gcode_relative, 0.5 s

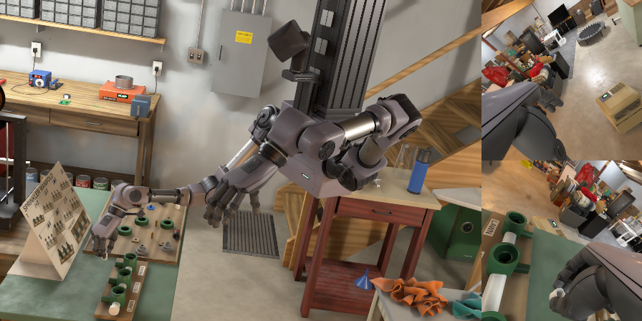R 603 -303 97, 1 0 -100, 87 50 0, 11, tips 16 33 124, 21 59 126, 5 60 125, -12 43 56, -28 39 51. L 593 425 634, 0 0 -100, -100 0 0, 96, tips 15 12 123, 26 -105 124, 5 -106 125, -16 -106 122, -40 -102 103. Base. Camera 1176 1268 1148, -53 -77 -36, -85 51 16

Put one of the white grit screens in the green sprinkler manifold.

T1 G91 G1 X9.2 Y136.9 Z10.6 A0.3 B0.1 C15.5 S0.0
